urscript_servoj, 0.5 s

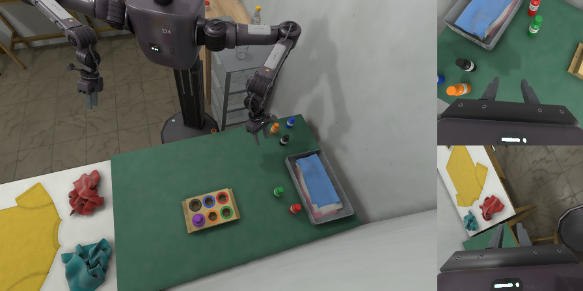R joints 139 59 -131 140 -71 -13 -111, 433 -243 208, 49 -9 -87, -87 -11 -48, 28. L joints 83 109 -89 125 -73 -28 -22, 344 531 131, 28 39 -88, 82 -58 0, 48. Torso joints 785. Base. Camera 875 441 996, -45 -10 -89, -27 96 3
servoj([2.4304, 1.0381, -2.2919, 2.4366, -1.2451, -0.2256, -1.9398]) # right
rq_move(189) # right
servoj([1.4426, 1.9000, -1.5557, 2.1831, -1.2740, -0.4971, -0.3815]) # left
rq_move(144) # left
set_torso([0.785])
set_base([0.000, 0.000, 0.0000])

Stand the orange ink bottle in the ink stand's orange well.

servoj([2.4250, 1.0363, -2.2948, 2.4339, -1.2407, -0.2313, -1.9415]) # right
servoj([1.4370, 2.2456, -1.6073, 2.2573, -1.1961, -0.4741, -0.4588]) # left
rq_move(137) # left
set_torso([0.786])
